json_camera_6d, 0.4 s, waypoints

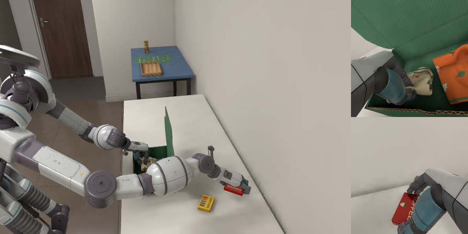R 284 334 1411, 24 57 78, 90 18 -40, 86, tips 22 7 153, 34 109 155, 9 117 154. L -184 262 1669, 9 83 55, -83 37 -42, 0, tips 22 -46 154, 26 -66 156, 9 -56 79. Base. Camera 1041, -3 -88 -47
{"right": {"position": [0.284, 0.334, 1.411], "rotation": [0.376, -0.798, 0.471, 0.896, 0.184, -0.405], "gripper": 0.086, "thumb": [0.022, 0.007, 0.153], "index": [0.034, 0.109, 0.155], "middle": [0.009, 0.117, 0.154]}, "left": {"position": [-0.184, 0.262, 1.669], "rotation": [0.553, 0.417, -0.722, -0.829, 0.365, -0.424], "gripper": 0.000, "thumb": [0.022, -0.046, 0.154], "index": [0.026, -0.066, 0.156], "middle": [0.009, -0.056, 0.079]}, "base": [0.000, 0.000, 0.000]}

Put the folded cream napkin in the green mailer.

{"right": {"position": [0.198, 0.332, 1.384], "rotation": [0.376, -0.794, 0.478, 0.896, 0.181, -0.405], "gripper": 0.071, "thumb": [0.021, 0.017, 0.153], "index": [0.033, 0.109, 0.155], "middle": [0.009, 0.106, 0.153]}, "left": {"position": [-0.184, 0.262, 1.668], "rotation": [0.553, 0.417, -0.722, -0.829, 0.366, -0.423], "gripper": 0.000, "thumb": [0.021, -0.039, 0.153], "index": [0.023, -0.077, 0.155], "middle": [0.009, -0.054, 0.086]}, "base": [0.000, 0.000, 0.000]}
